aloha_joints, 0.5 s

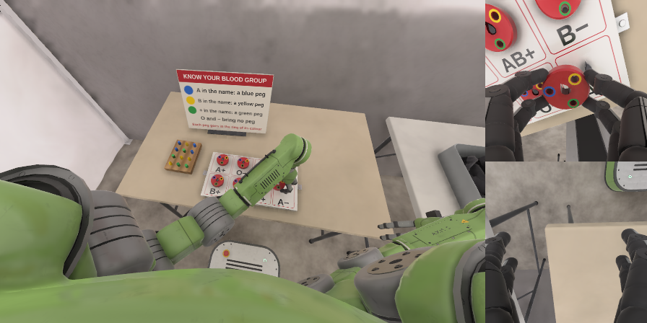R joints 60 -28 82 54 128 138 -22, 270 -527 109, 0 0 -100, 1 100 0, 126, tips 18 -74 147, 18 74 147, -18 74 147, -18 -74 147. L joints -41 -8 62 51 130 134 -125, 410 -90 80, 0 1 -100, -45 -89 -1, 39, tips 19 27 146, 18 -28 146, -18 -28 146, -18 27 145. Torso joints 734. Base. Camera 97 9 765, 49 8 -87, 16 -99 0
[-0.721, -0.133, 1.078, 0.895, 2.263, 2.344, -2.186, 0.31, 0.019, 0.027, 0.146, 0.018, -0.028, 0.146, -0.018, -0.028, 0.146, -0.018, 0.027, 0.145, 1.048, -0.484, 1.423, 0.943, 2.226, 2.409, -0.389, 1.00, 0.018, -0.074, 0.147, 0.018, 0.074, 0.147, -0.018, 0.074, 0.147, -0.018, -0.074, 0.147, 0.734, 0.000, 0.000, 0.000]

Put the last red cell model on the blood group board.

[-0.788, -0.035, 0.941, 0.873, 2.354, 2.222, -2.089, 0.19, 0.018, 0.003, 0.137, 0.018, 0.008, 0.130, -0.017, 0.008, 0.130, -0.018, -0.007, 0.131, 1.049, -0.483, 1.423, 0.941, 2.227, 2.410, -0.390, 1.00, 0.018, -0.074, 0.147, 0.018, 0.074, 0.147, -0.018, 0.074, 0.147, -0.018, -0.074, 0.147, 0.735, 0.000, 0.000, 0.000]
